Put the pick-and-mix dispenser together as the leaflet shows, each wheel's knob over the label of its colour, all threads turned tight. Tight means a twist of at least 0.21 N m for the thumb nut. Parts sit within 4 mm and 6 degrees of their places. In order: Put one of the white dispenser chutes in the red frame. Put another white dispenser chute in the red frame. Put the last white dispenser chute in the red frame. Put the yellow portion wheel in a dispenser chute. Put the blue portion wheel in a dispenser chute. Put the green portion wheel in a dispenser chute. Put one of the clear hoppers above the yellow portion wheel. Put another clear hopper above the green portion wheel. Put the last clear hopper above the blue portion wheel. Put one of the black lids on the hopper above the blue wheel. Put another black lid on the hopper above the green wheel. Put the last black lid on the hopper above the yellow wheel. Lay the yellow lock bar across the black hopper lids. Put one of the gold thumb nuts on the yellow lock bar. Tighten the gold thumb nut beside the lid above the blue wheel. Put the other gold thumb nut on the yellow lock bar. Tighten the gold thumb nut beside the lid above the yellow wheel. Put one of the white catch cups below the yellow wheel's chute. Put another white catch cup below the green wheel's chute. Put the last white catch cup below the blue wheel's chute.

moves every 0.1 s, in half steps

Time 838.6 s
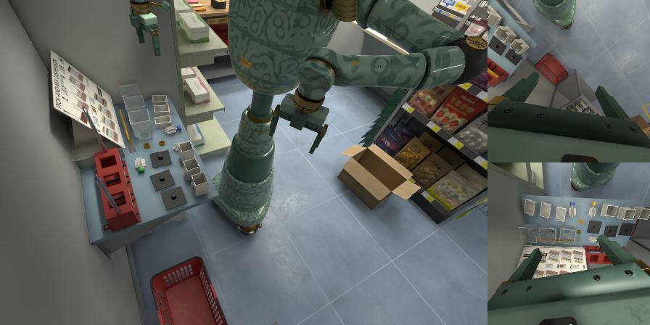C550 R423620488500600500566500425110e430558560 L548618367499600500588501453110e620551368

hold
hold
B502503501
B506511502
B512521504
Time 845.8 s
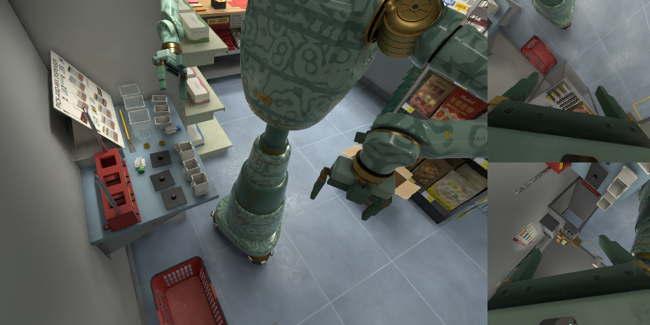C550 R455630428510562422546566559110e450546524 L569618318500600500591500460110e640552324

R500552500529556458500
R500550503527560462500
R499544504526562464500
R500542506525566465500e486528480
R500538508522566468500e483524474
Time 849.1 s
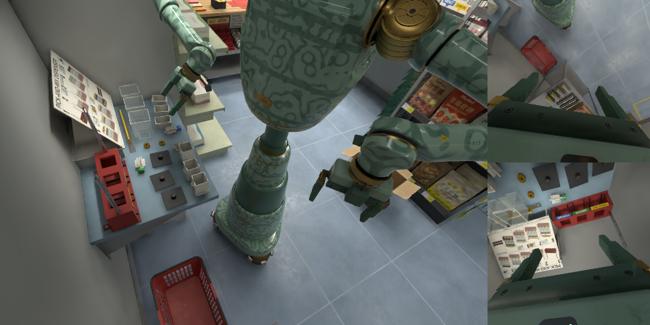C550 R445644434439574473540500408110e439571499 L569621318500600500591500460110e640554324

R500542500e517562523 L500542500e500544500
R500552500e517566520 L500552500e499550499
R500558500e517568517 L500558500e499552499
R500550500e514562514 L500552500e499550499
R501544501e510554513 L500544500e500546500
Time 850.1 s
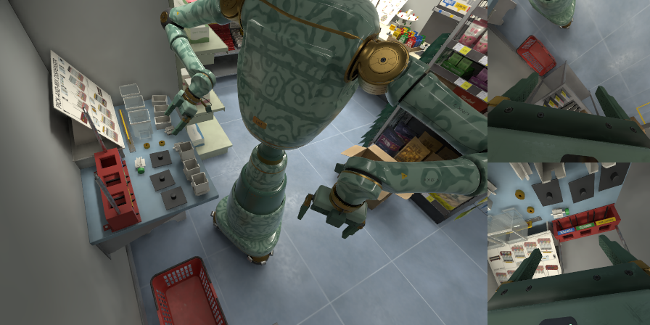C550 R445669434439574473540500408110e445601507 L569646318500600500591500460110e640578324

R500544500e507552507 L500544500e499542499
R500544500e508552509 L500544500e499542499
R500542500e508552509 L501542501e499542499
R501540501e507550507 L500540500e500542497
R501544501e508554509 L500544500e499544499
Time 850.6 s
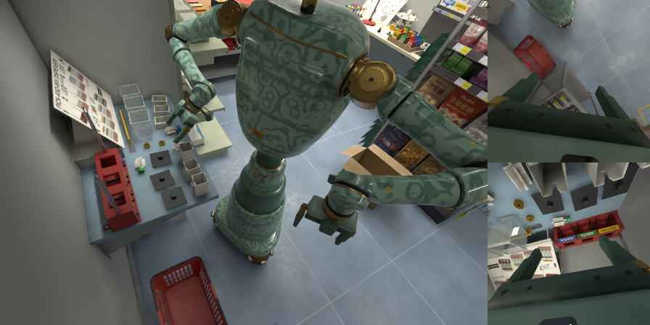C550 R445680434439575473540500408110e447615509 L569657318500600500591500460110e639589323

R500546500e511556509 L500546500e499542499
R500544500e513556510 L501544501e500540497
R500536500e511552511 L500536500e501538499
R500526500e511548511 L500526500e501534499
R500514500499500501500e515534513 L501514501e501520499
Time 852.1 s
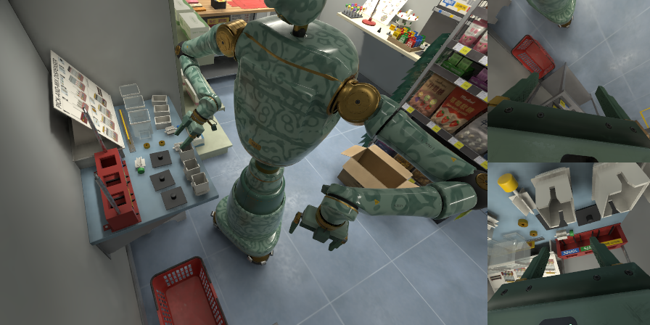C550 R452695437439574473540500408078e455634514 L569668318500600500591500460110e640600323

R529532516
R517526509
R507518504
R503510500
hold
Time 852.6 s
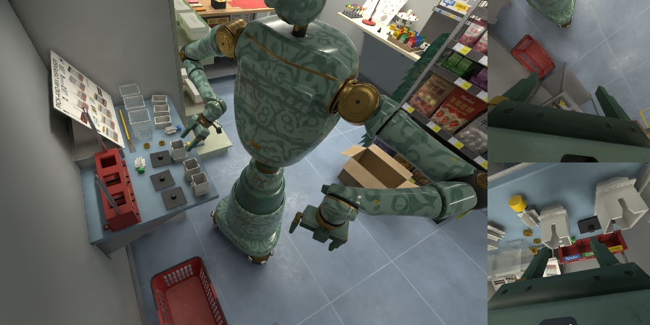C550 R456701439438574473540500408078e459637514 L569668318500600500591500460110e640600323

R501502501
hold
hold
hold
R486498503
R472498505
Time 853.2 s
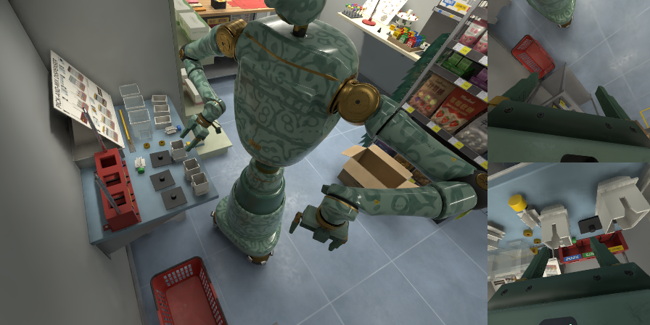C550 R455701439438574473540500408078e458636515 L569668318500600500591500460110e640600323

R463498508
R460498508
R467498507
R479500504
R491500503
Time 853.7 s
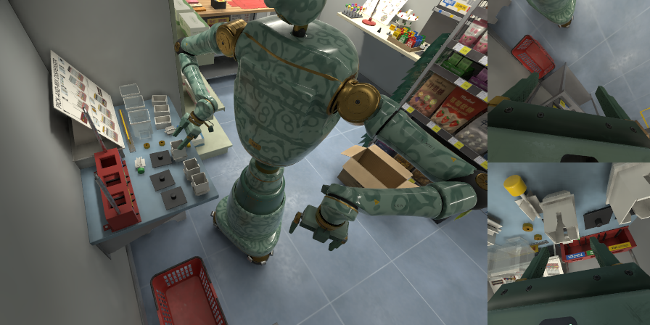C550 R447701441438574473540500408078e454630516 L569668318500600500591500460110e640600323

R496500501
hold
hold
hold
R500516503503500500500
R500536506e504518490
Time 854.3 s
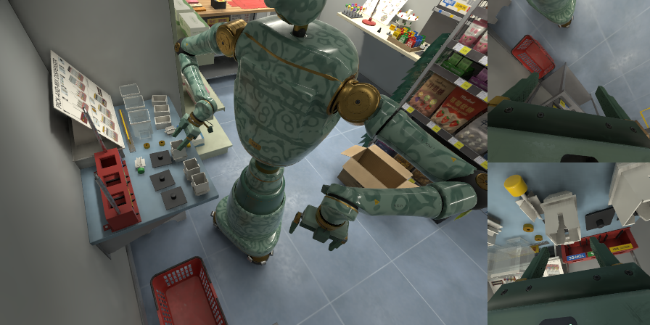C550 R446704441438574474540501408078e454630515 L569668318500600500591500460110e640600323

R500548506501502501500e506522489
R499548501
R500540500500500500500
R501528501
R501514501
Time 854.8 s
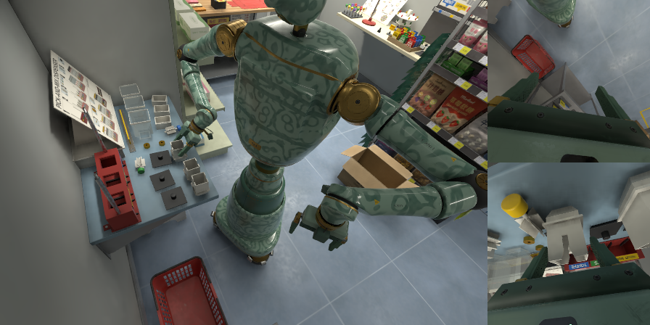C550 R446714442438574474539501408078e456636513 L569668318500600500591500460110e640600323

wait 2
R500500500
R500500500500500500460
R500500500500500500460
R501500501500500500460
R501500501500500500490
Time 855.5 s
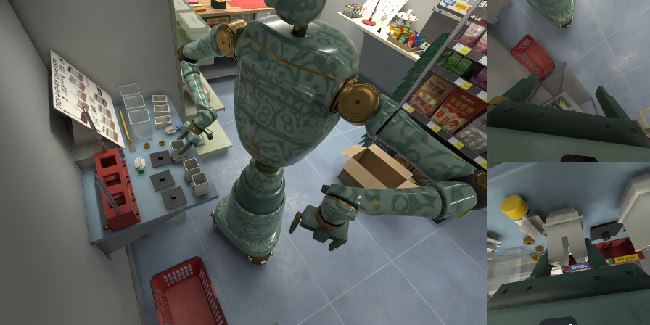C550 R446714442438574474539501408056e456636513 L569668318500600500591500460110e640600323

R500496500500500500490
R500480500500500500490
R496462499
R479448490
R454440478
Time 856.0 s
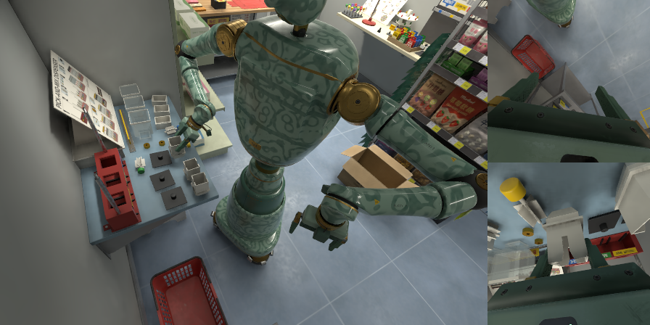C550 R443706440438574474539501408056e454632514 L569668318500600500591500460110e640600323

R430444468500498500500
R413450459
R404454456499498501500
R406454458499498501500
R403454458500496500500e471472481
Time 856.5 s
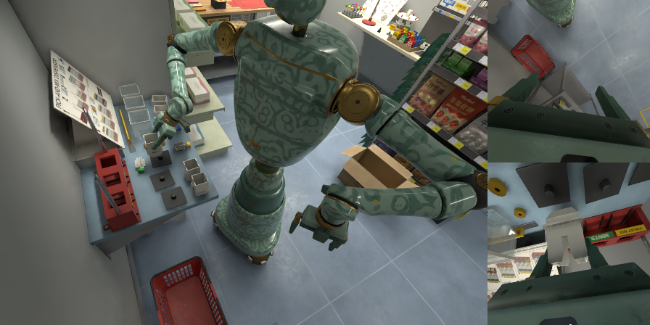C550 R420693430438574473541501409056e447624511 L569668318500600500591500460110e640600323

R403454458
R403458458
R404464456499498501500
R403474455
R402484456499498501500
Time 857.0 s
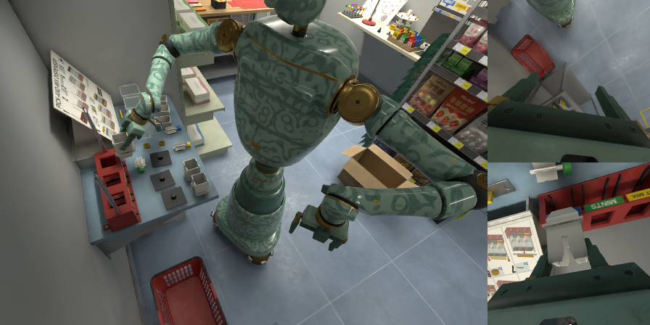C550 R394685418439574472543501409056e441623503 L569668318500600500591500460110e640600323

R413494459500498500500
R428504466500498500500
R452508477
R473506487
R490504496
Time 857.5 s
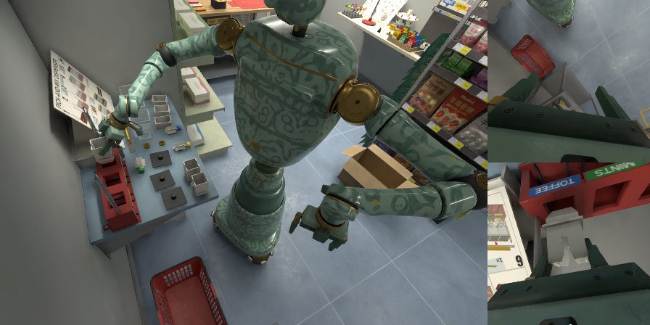C550 R380685412440574471543500410056e439627493 L569668318500600500591500460110e640600323

R497502500
hold
hold
hold
R499512501500498500500
R500524503
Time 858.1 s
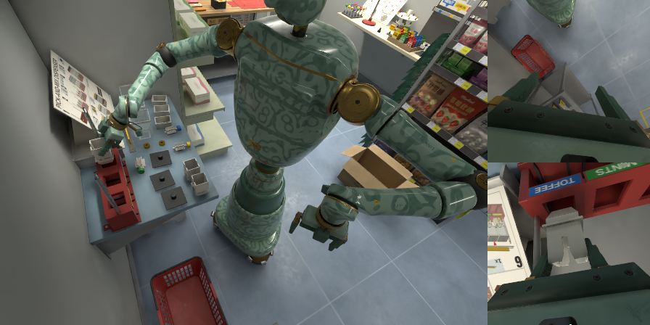C550 R380686412440574471544501410056e439628493 L569668318500600500591500460110e640600323

R500536503e502508493
R501542501
R500536500
R501530501501500499500
R501522501
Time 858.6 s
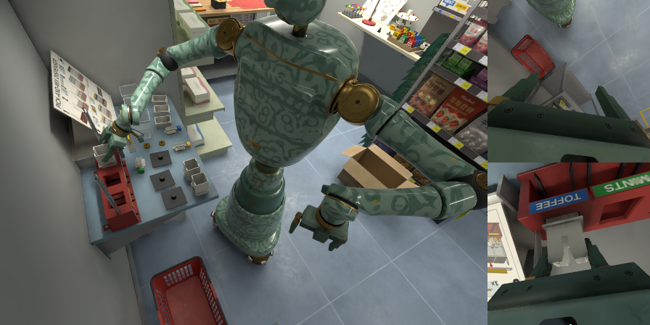C550 R380696412440575471544501410056e440631491 L569668318500600500591500460110e640600323

R500518500
hold
hold
hold
R500502500500500500514
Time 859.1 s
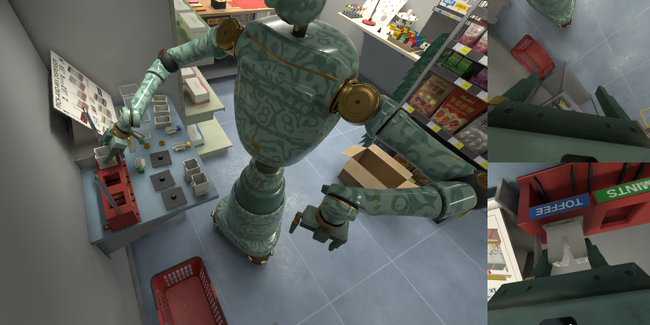C550 R380698412440574471544501410056e440632490 L569668318500600500591500460110e640600323

hold
R500502500
hold
R501496501
R511486506
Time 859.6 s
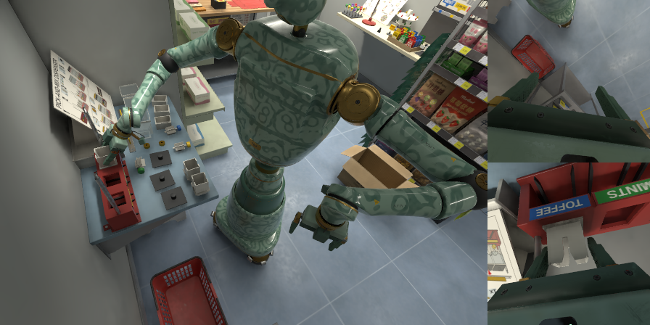C550 R380698412440574471544501410070e440632490 L569668318500600500591500460110e640600323

R521474510
R529462516
R537456518
R542460518503500497500
R548466515503500494500
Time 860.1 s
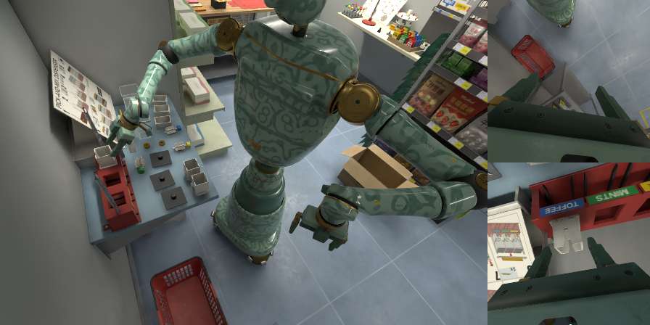C550 R389688416440575472544501410070e440627498 L569668318500600500591500460110e640600323

R562482509504500490500
R576500504507500485500
R592516500512500478500
R605526499513500473500
R612528497515500472500
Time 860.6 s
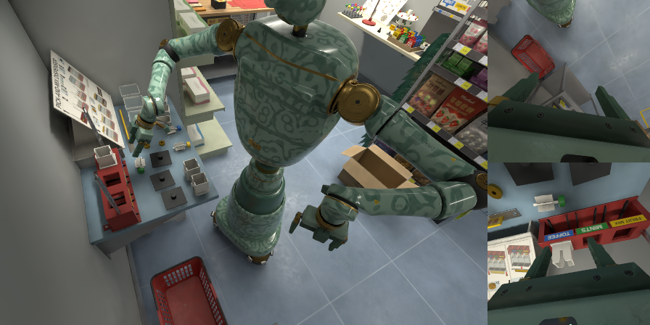C550 R412690417454586478544501410070e441626499 L569668318500600500591500460110e640600323

R613528496515500472500e500520477
R612528497515498472500
R613528499515498472500
R613526499515500472500
R615526497515500472500
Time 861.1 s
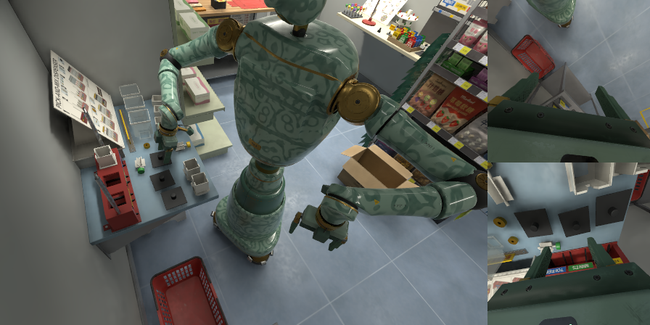C550 R441697416477597489545501411070e442633493 L569668318500600500591500460110e640600323

R612526497515500472500
R609524497515500472500
R593520499510500476500
R574516498507500482500
R550510499507500487500
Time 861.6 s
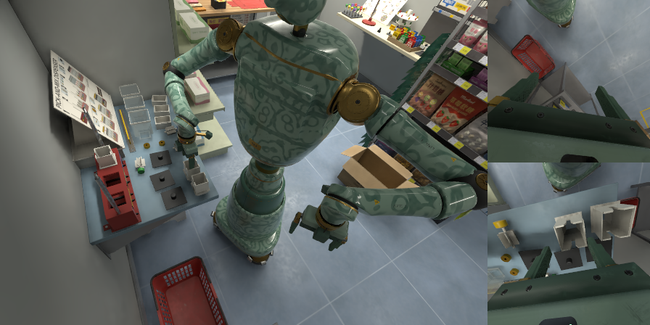C550 R465703415497600499545500411070e445641486 L569668318500600500591500460110e640600323

R531506500506500492500
R514502500
hold
R501500501
hold
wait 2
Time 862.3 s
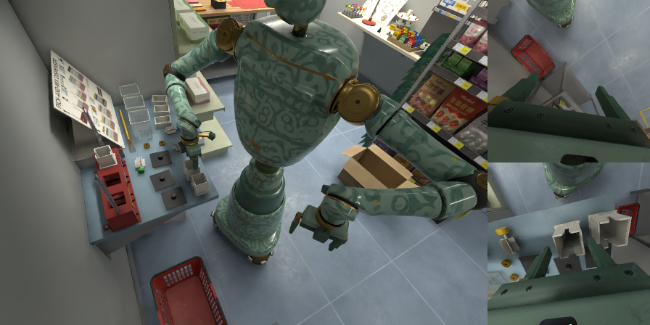C550 R467704415499600501545501411070e446643484 L569668318500600500591500460110e640600323

R500514500499500499500
R501532499
R501542499
R500540500
R500534500
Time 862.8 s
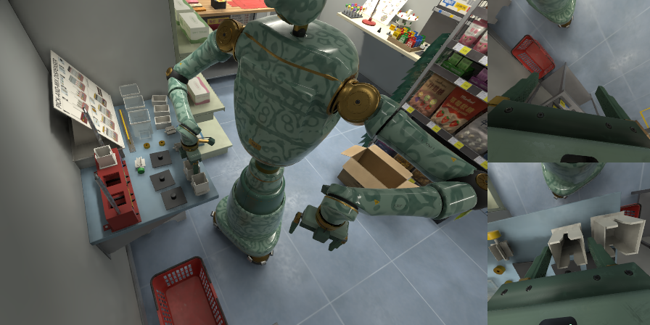C550 R467712415500600500545500411070e448646484 L569668318500600500591500460110e640600323

R501524501
R500512500
R500504500
R500500500
hold
R500498500500500500460
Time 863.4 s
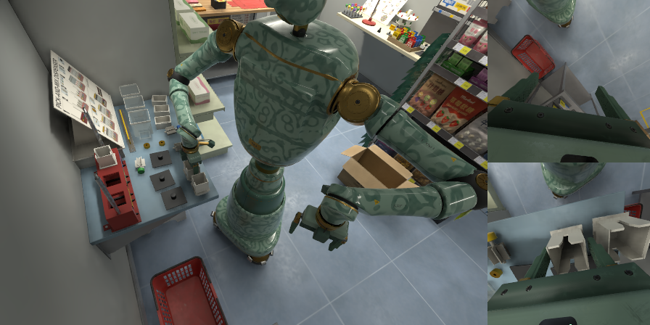C550 R467715415500600500545500411070e449647484 L569668318500600500591500460110e640600323

R500498500500500500460
R500500500500500500460
R500500500500500500490
R501496501500500500490
R501482501500500500490
R497466500
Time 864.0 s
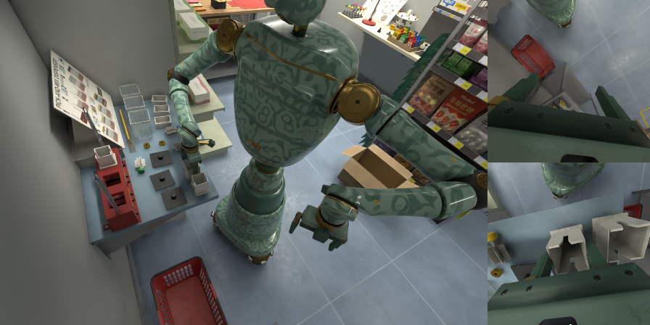C550 R468713415500600500545500411056e449646484 L569668318500600500591500460110e640600323

R480450494
R458444488
R434448481500500500500
R414458475
R406462472
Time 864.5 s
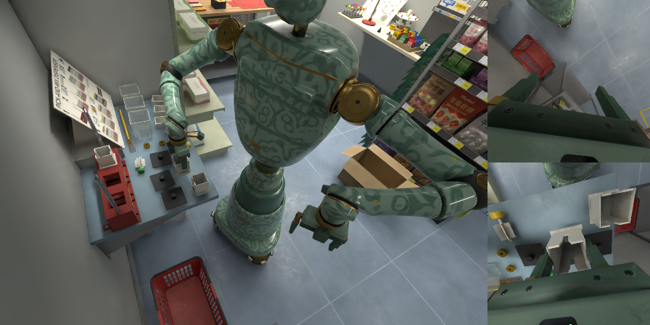C550 R455701411500600500545500411056e443639482 L569668318500600500591500460110e640600323

R403460472
R404460473500502503500
R406460472
R404460470
R404462470
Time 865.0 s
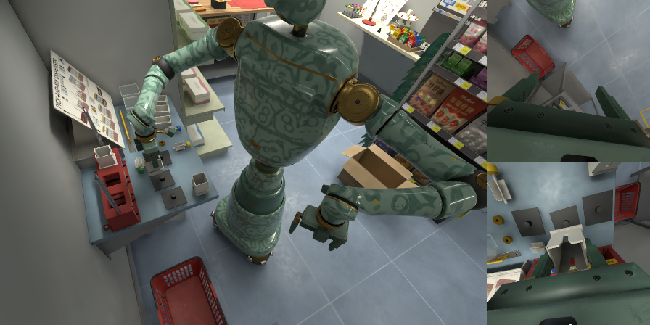C550 R429690404500600500545500411056e437632476 L569668318500600500591500460110e640600323

R403466469
R403472469
R400480466
R403490463500502503500
R417500466
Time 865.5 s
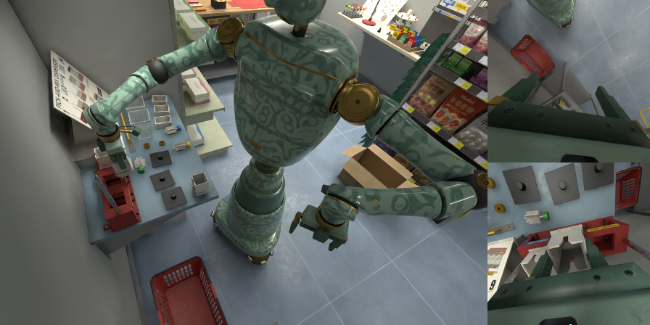C550 R404684395501600500544500410056e435628460 L569668318500600500591500460110e640600323

R435506474
R458506482
R475506488
R487504496
R494502497
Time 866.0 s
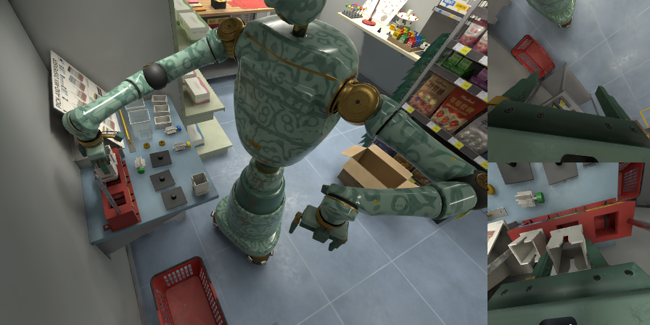C550 R393686391500600500544500410056e436626449 L569668318500600500591500460110e640600323

hold
hold
hold
R501512501499500499500
R503524500
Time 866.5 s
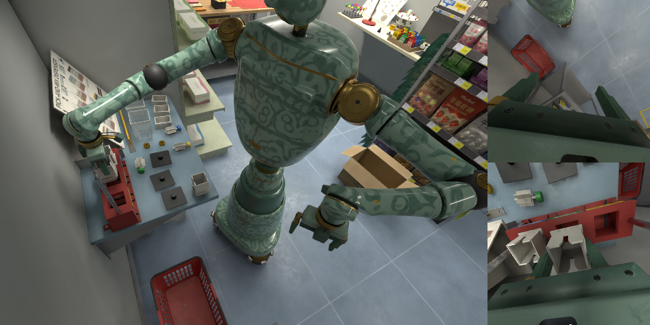C550 R393688391500600500544500410056e436626449 L569668318500600500591500460110e640600323

R503536500
R501542501
R501538501
R500530500500500500500
R500522500
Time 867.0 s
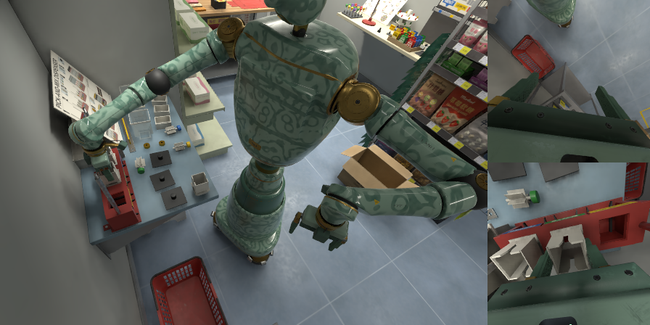C550 R393697391501600500544500410056e438629446 L569668318500600500591500460110e640600323

R500516500
R500508500
hold
hold
R500502500500500500514
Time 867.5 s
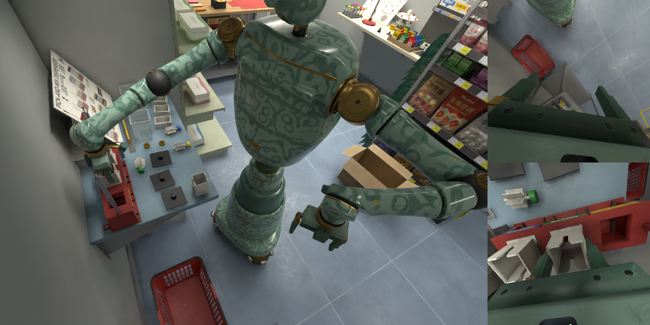C550 R393699391501600500544500410056e439629445 L569668318500600500591500460110e640600323

hold
hold
hold
R501496501
R501482501
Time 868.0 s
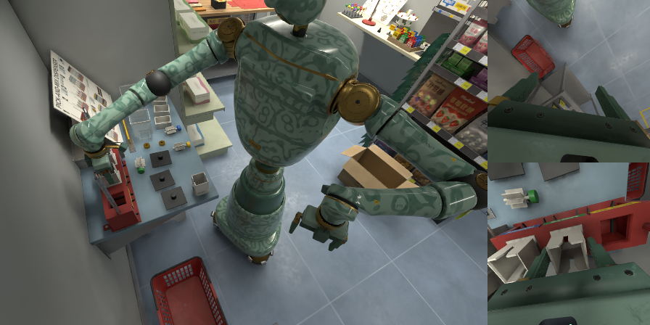C550 R393699391501600500544500410070e439629445 L569668318500600500591500460110e640600323

R500464500
R501448501
R510442502499500501509
R542464503499502504500
R578490505496502507500
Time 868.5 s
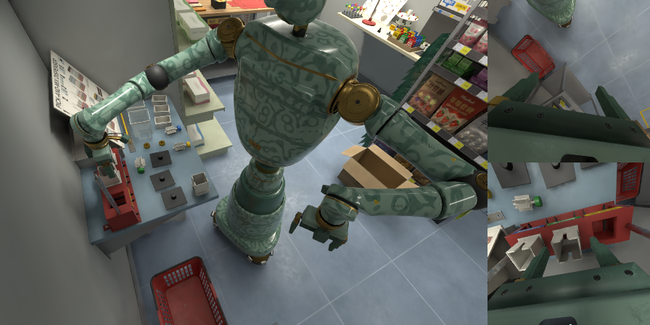C550 R399688391498600499543500410079e436628452 L569668318500600500591500460110e640600323

R599512510496500510500
R607518510496500510500
R609522509494500508500
R609522509494502508500
R609522509496502510500
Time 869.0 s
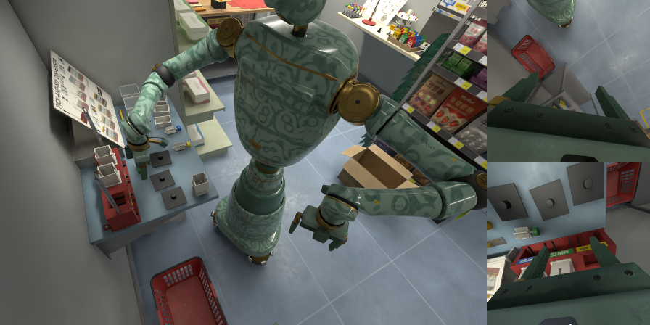C550 R426692393487599494543500409079e439635468 L569668318500600500591500460110e640600323

R606522509496500510500
R606522509496500510500
R606520509496502510500
R607520507496502510500
R605520507496500510500
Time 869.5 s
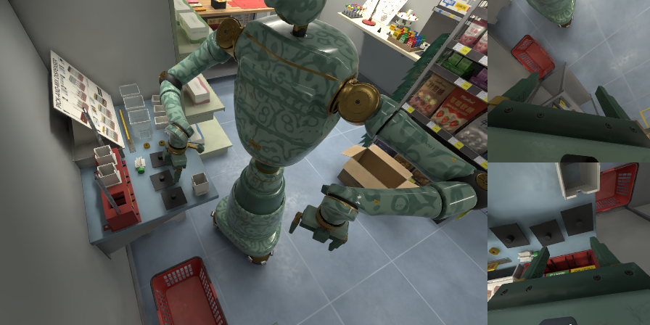C550 R454698395477597490542501409079e444643470 L569668318500600500591500460110e640600323

R605520507496500510500
R600518509496500510500
R588516507494500508500
R569514505496500507500
R548510504499500504500
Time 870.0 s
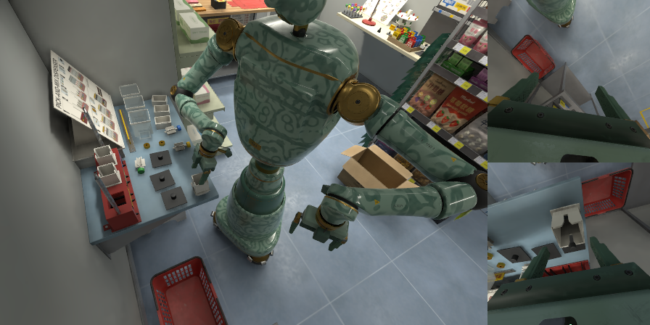C550 R476702396469594486542500409079e455654466 L569668318500600500591500460110e640600323

R528504503500500503500
R514502503
R504502501
hold
R500500500
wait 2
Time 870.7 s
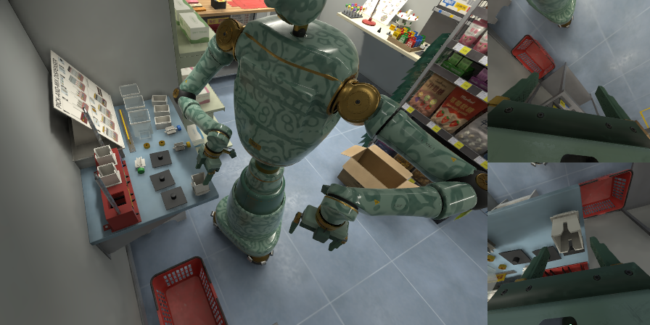C550 R479703397468594486542501409079e457656465 L569668318500600500591500460110e640600323

R500516500499502501500
R499532499
R500542500
R500544500
R501536501
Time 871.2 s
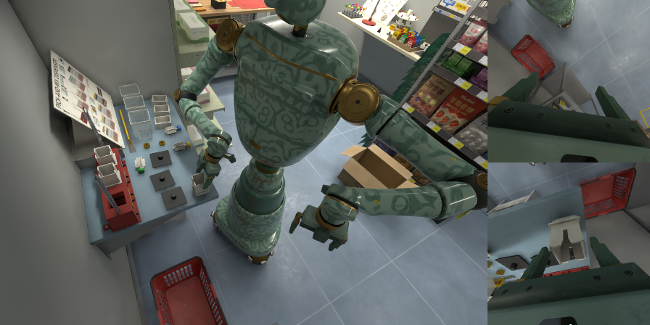C550 R479711396468594486541501409079e459657466 L569668318500600500591500460110e640600323

R501526501
hold
R500504500
hold
hold
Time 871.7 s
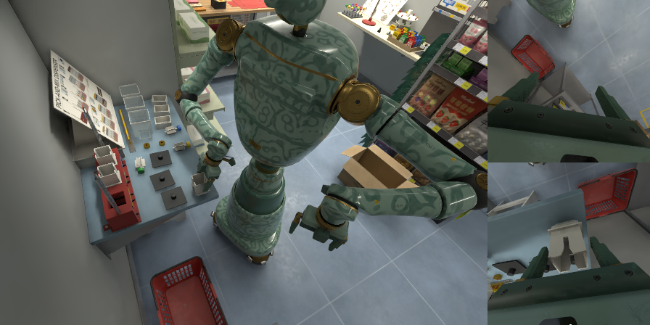C550 R479715397468594486541500409079e459657466 L569668318500600500591500460110e640600323

R500498500500500500460
R500498500500500500460
R500498500500500500460
R500500500500500500490
R500496500500500500490
R500482500500500500490
